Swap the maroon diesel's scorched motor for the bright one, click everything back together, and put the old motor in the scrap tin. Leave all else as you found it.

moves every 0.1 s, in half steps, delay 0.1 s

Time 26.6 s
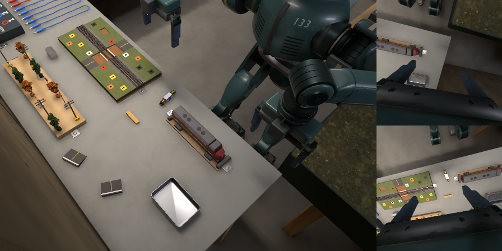C558 R484641412500600499567499426110e489599486 L553649331500600500567500426110e627608339

hold
B501501494
B505502479
B509503461
B511504449
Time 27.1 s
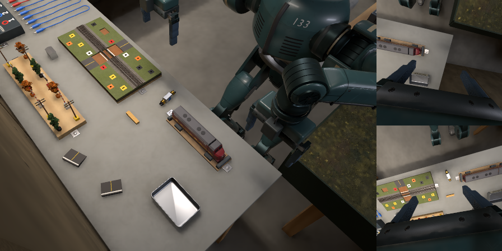C558 R482641415500600499564499423110e490599488 L548649331500600500564500423110e624608337

B511505449
B509504460
B505502479
hold
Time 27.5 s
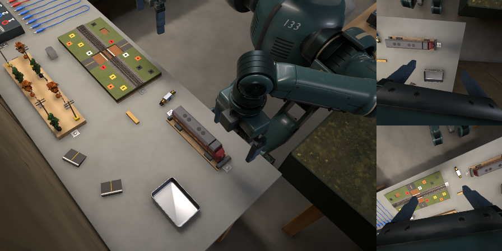C558 R475641427500600499553499415110e493599498 L529649335500600500553500415110e604608331

hold
hold
hold
hold
hold
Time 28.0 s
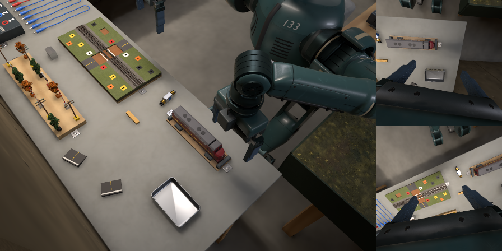C558 R475641427500600499553499415110e493599499 L529649335500600500553500415110e603608330

R510510485500510497460 L500506503503492500460
R521520466499520492460 L499512507507482498460
R531530451499528489460 L501518508511474499460
R535532443498532487460 L499522510514468499460
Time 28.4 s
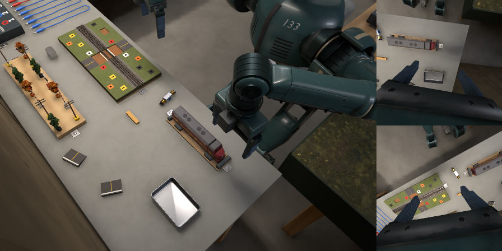C558 R478644422504600499544497410097e493599496 L529650336501600503560502420092e603608330

R538534440497536485460e499502457 L500522513514466499462
R538534440497536485467e501502456 L500522513513466498500
R538536440497536485500e499506457 L500522513514466496500
R539536439496536486500e498508459 L500522513515466497500
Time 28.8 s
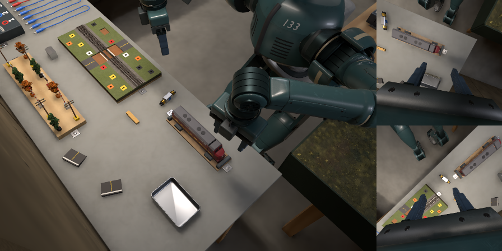C558 R486651409514599495519493402061e493600487 L529655339500599513578508438056e604610328

R539536439496534486500e499508457 L498522512514466499500
R538534440497534485500 L498522512514466499500
R536534439497536485500 L498522512514466499500
R535534438499536486500 L498522512514466499500
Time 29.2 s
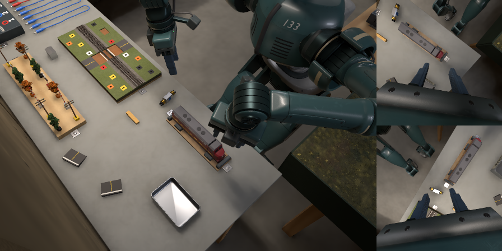C558 R495659396523597489492490401051e492602478 L529660341496597524591513462050e605613327

R536534439499536486500 L498522512514466499500e514506496
R536534439496536486500 L498520512514466499500
R536534439496536486500e507510461 L497520513514466499500
R535534438496534486500e509510458 L497522513514466499500
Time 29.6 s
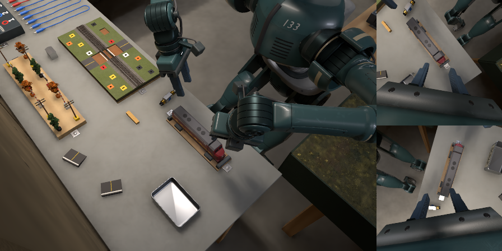C558 R502666383529594480465491407051e493605469 L528664344490594532598514488050e608615326

R536534436497534485500e511512459 L497522510513466498500
R536536439497536485500 L497522510513468498500e516522490
R535534438498536487500 L497520510514468499500e519530487
R533534439498534487500 L498520509514466499500
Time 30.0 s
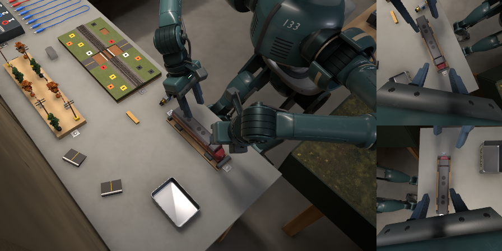C558 R510674369533590471441495419051e495607459 L528669346483591538598513514050e612618324

R530528446498530487500 L497520510514466499500
R524522460498524490500 L497522510514466499500
R512512476498514496500 L497522510514466499500
L497520510514466499500
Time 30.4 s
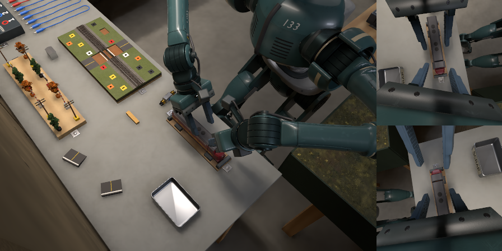C558 R516679359533587463426500433051e498611452 L527674348474587542591509539050e616622322

L497520510515466497500e519526493
L496520507513468498500
L498518506511472499500
L498514506508478499500
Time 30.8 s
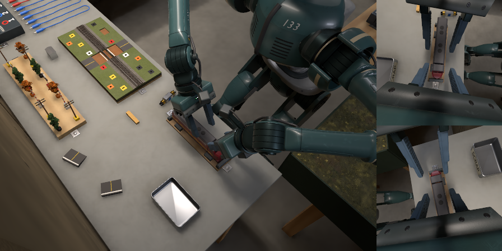C558 R516680358533587463425500434051e498611451 L526678350465583543579502561050e620627321

L499508504506488500500
hold
hold
R504522501498500499500 L500520500
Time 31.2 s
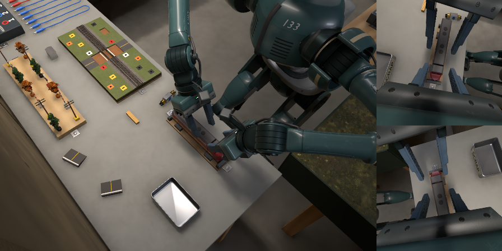C558 R516679359533587463425500433051e498611451 L526680351461582543574500567050e622628321

R508542499498498499500 L498542499
R504556498 L498554499e496530492
R501554498 L498552499
R500544500 L500540500500498500500
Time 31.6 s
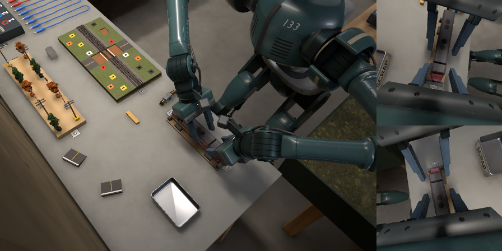C558 R517688358534586463426500433051e497614450 L525688351462582543574500567050e621632320

R500528500 L500526500
R500514500 L500512500
hold
L500500500
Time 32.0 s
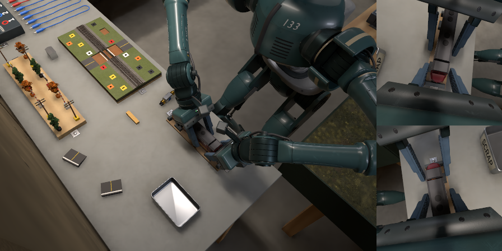C558 R517694358534586462426500433051e496618448 L525693351461582543574500568050e620634319

R500500500500500500476 L500500500498500499476
hold
hold
hold
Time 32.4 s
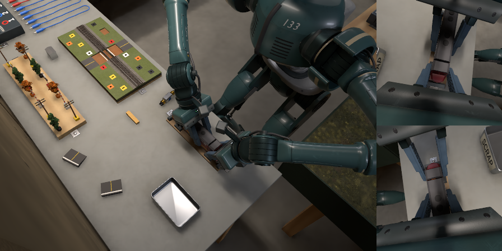C558 R517694358534586463426500433035e496618448 L525693351462582542574500568035e620634319

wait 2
R500498500 L502502501
R500490500 L502510501
R500480500 L502520501
R500468500 L503522500500500500500
R498470499 L501520498
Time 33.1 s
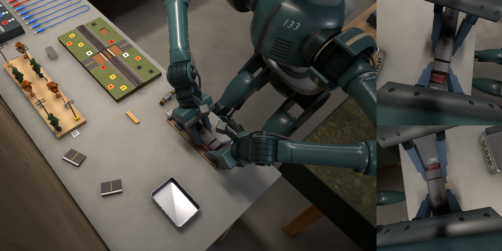C558 R517692358533586462426499433035e496617449 L525693351461582542574500568034e620634319

R498462499501500498500 L501512498
R498454499 L500504500
R498466499
hold
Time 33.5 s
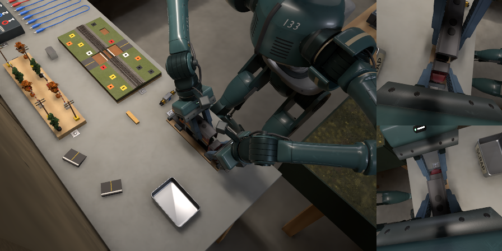C558 R517683359534586463426500433035e497613450 L525693351461582542574500568034e620634319

hold
hold
R514498514e505482510
R528498532e505470522
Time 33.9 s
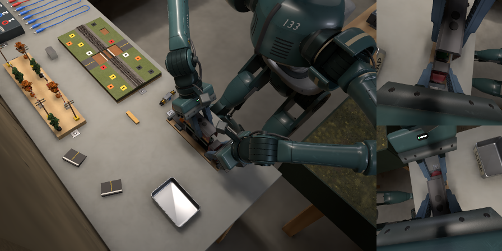C558 R517682358534586463426500433035e497613451 L525693351461582542574500568034e620634319

R542506549e504464532
R550522558
R544542550
R531556534
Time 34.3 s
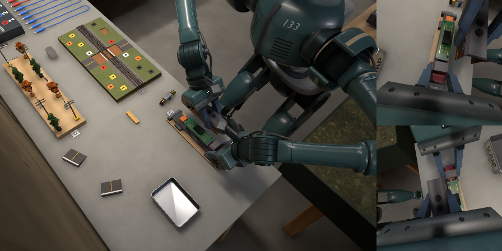C558 R525683368534586462426500433035e498606456 L525693351461582542574500568034e620634319

R516562519
R505560507
R500546500
R498528499
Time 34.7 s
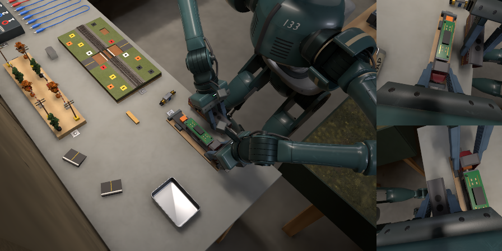C558 R530696373534586463426500433035e497609455 L525693351461582542574500568034e620634319

R500512500
hold
hold
R500504500503500500513
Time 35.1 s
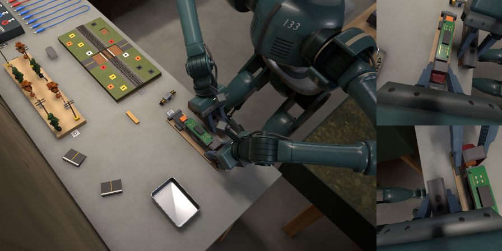C558 R530699372534586462426500433035e497610454 L525693351461582542574500568034e620634319

hold
R500502500500500500500
hold
R498484499
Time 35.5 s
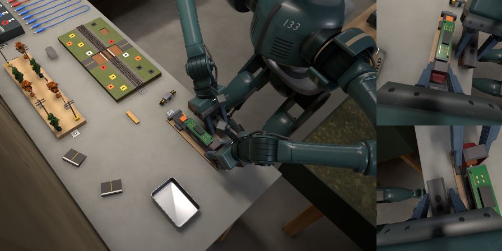C558 R530700372534586463426500433048e497611453 L525693351461582542574500568034e620634319

R498460499
R497440497500500500495
R497432497
R476442485e505484512
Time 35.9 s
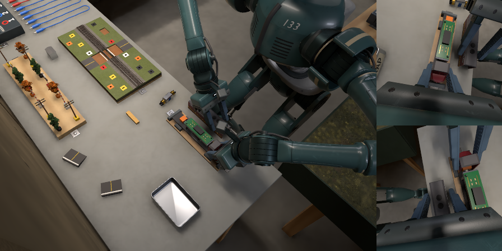C558 R530692372534586462426500433048e497607456 L525693351461582542574500568034e620634319

R444462463
R428486452
R434502454
R455506470
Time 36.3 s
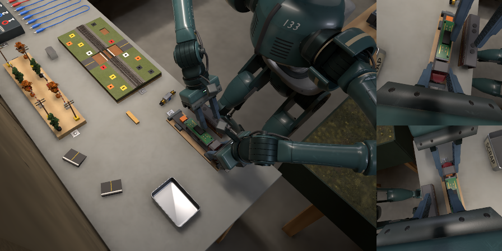C558 R520683366534586463426500433043e496609456 L525693351461582542574500568034e620634319

R480504486
R495502496
hold
hold
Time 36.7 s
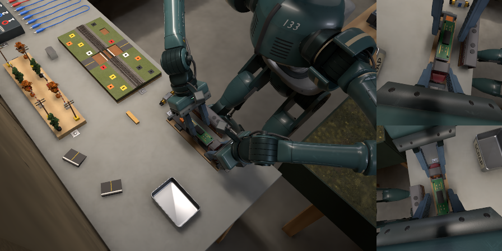C558 R514684362534586463426500433043e495613453 L525693351461582542574500568034e620634319

R500512500
R500522500
R500524500
R500518500
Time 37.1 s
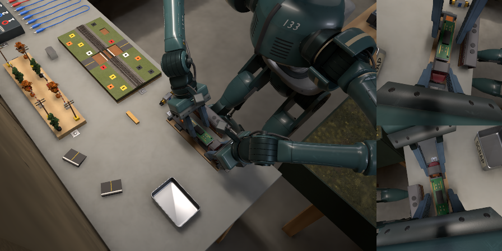C558 R514687362534586463426500433043e495614453 L525693351461582542574500568034e620634319

hold
hold
R500500500500502500483
hold
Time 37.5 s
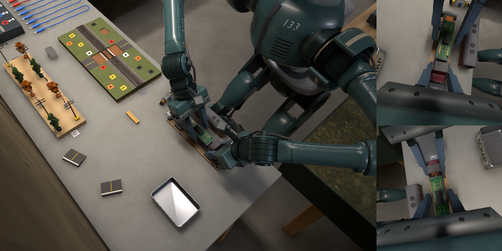C558 R514689362534586463426500433041e494615453 L525693351461582542574500568034e620634319

hold
hold
R498496499
R498482499
R494466495
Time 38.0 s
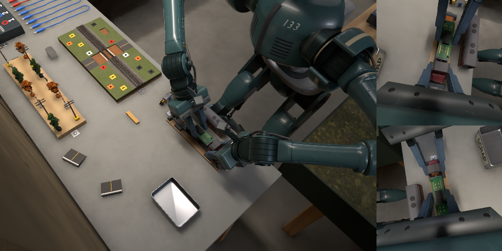C558 R514689362534586463425500433029e495615453 L525693351461582542574500568034e620634319

R480468483
R463484466e507516477
R448512450500498500500e506546455
R440534444e508566447
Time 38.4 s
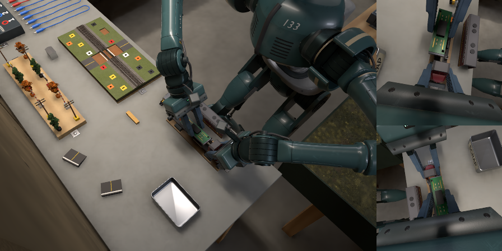C558 R510683359534586463425500433029e496615451 L525693351461582542574500568034e620634319

R457560461
R481572482
R495562496
R498538499
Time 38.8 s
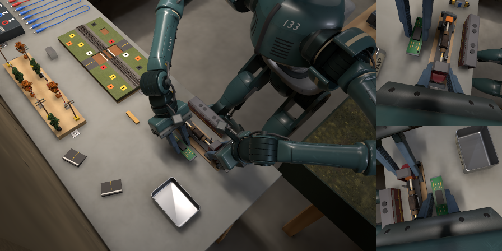C558 R501695351534587463426500433029e496629442 L525693351461582542574500568034e620634319

R500518500
hold
R500500500
hold
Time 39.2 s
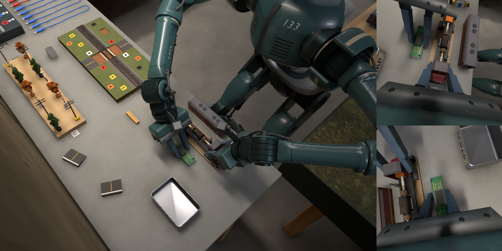C558 R501700350534587463426500433029e496632442 L525693351461582542574500568034e620634319

R500500500500500500513
R500500500
hold
hold
R500496500
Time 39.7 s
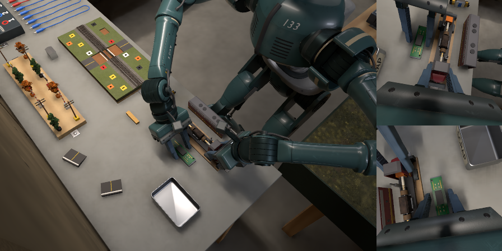C558 R501700350534587463426500433042e496632442 L525693351461582542574500568034e620634319

R500474500
R503450503498500499465
R518442513495500496500
R539450525492500494500
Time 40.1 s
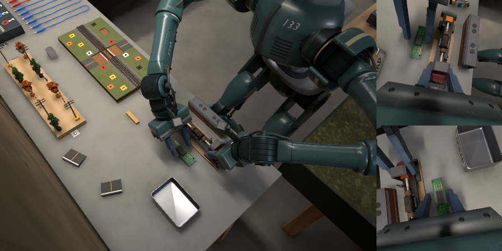C558 R501694351534586462426500433040e496629443 L525693351461582542574500568034e620634319

R559466539488500490500e479452556
R569484545486500486500e475464560
R551506535491500489500
R525522516497500495500
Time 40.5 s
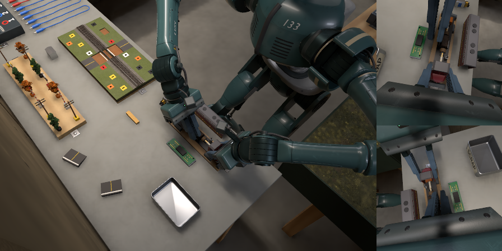C558 R512687358539580455426499433004e492619454 L525693351461582542574500568034e620634319

R507534504
R502534501 L501502498
R500532503 L501496498
L500488500
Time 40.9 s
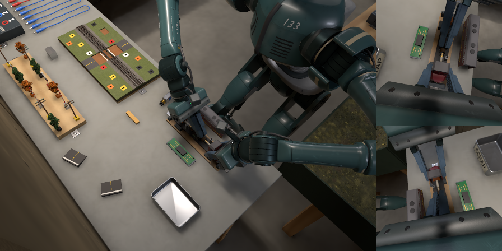C558 R515689360541578453425499434004e490620456 L525693351461582542574500568034e620634319

L500480500
R500528503 L500472500
R500518500 L498474499
R502506501 L497474497
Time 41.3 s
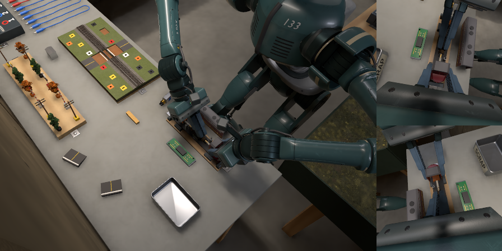C558 R515689360542577452425499434004e489621456 L526690351461582542574500568034e621633319

R502504501 L498482499
L498492499
hold
hold
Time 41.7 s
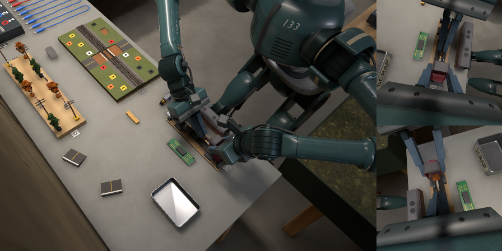C558 R516689360541578453425500433004e490620456 L525686351461582542574500568034e621633320

L498502475
L496506446e500500500
R500504500 L493518421
L493530413
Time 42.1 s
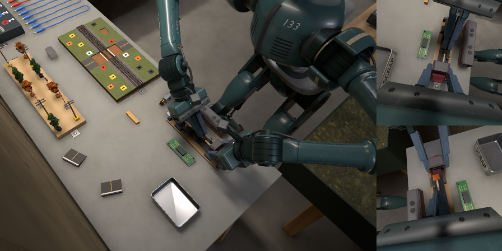C558 R516689360541578454425500433004e490620456 L525686345461582542574500568034e621633320

L494544424
L496552446
L498546472497498500500
L498532490
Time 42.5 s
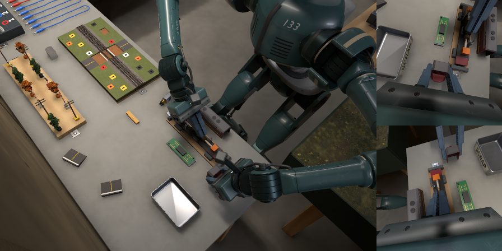C558 R516689360541578454426500433004e490620456 L524695330461582543574500567034e618637319

L500516500
hold
hold
L500504500500500497513
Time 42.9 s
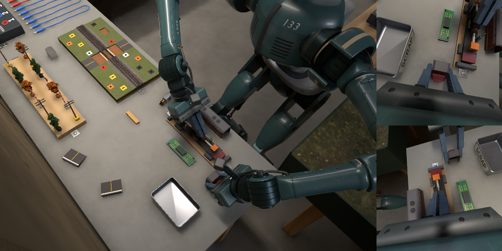C558 R516689360541578454426500433004e490620456 L523698329461582542573501568034e617638318

hold
hold
hold
L500488500
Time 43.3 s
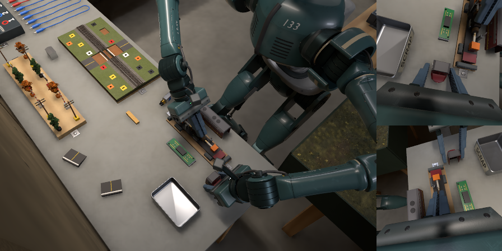C558 R516689360541578454426500433004e490620456 L523699329462582542573500568047e617638318

L500466500
L500446500
L500440500e505478504
L500450516500502500484e505478504
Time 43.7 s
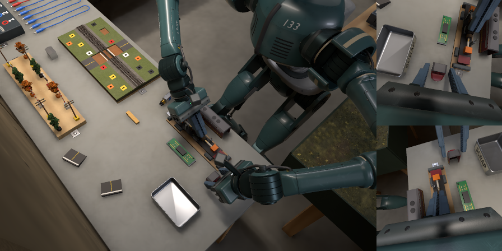C558 R516689360541578454426500433004e490620456 L523691329461582541573500568047e618636319

L499470541497502497500e505482504
L498492567495500496500e502482504
L500506584494500495500
L503512584494500495500
